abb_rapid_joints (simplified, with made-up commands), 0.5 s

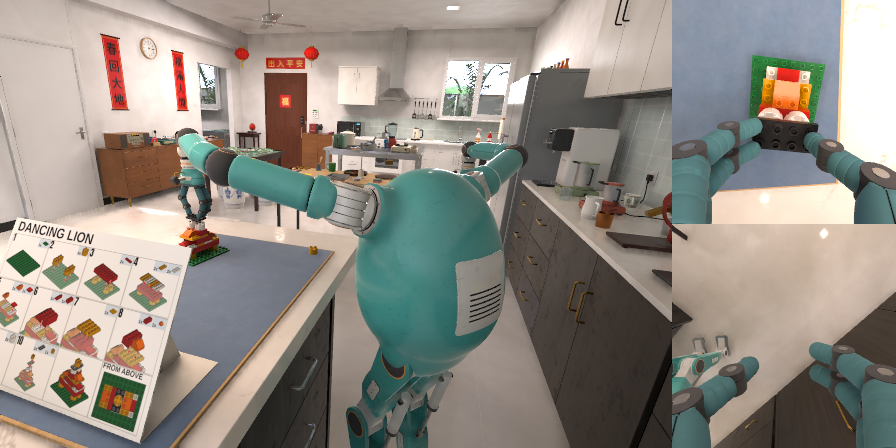R joints 78 105 -76 70 -72 88 -104, 362 -661 121, -1 -1 -100, -4 -100 1, 45, tips 0 -32 146, 12 30 146, -12 31 147. L joints 98 73 -79 52 -80 98 33, 545 491 163, -1 1 -100, 85 53 0, 38, tips 0 27 145, 12 -28 147, -12 -29 146. Torso joints 477. Base. Camera -647 714 502, 79 -52 -31, -54 -84 4
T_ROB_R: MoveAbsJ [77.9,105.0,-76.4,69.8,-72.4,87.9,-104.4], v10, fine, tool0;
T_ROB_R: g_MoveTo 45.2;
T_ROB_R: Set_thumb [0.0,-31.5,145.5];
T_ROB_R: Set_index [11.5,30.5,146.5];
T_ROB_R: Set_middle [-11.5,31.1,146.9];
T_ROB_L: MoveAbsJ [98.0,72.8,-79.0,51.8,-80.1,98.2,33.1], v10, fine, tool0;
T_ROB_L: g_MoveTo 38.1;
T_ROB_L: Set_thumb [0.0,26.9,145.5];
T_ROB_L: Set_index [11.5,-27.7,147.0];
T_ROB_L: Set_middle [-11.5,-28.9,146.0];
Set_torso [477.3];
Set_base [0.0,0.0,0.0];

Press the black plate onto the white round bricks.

T_ROB_R: g_MoveTo 44.9;
T_ROB_R: Set_thumb [0.0,-31.5,145.6];
T_ROB_R: Set_index [11.5,30.1,146.4];
T_ROB_R: Set_middle [-11.5,31.4,146.7];
T_ROB_L: MoveAbsJ [97.8,73.0,-79.6,54.0,-81.3,97.7,34.1], v20, fine, tool0;
T_ROB_L: g_MoveTo 23.3;
T_ROB_L: Set_thumb [0.0,9.1,139.7];
T_ROB_L: Set_index [11.5,-13.3,142.6];
T_ROB_L: Set_middle [-11.5,-17.4,143.4];
Set_base [0.0,-0.1,0.0];
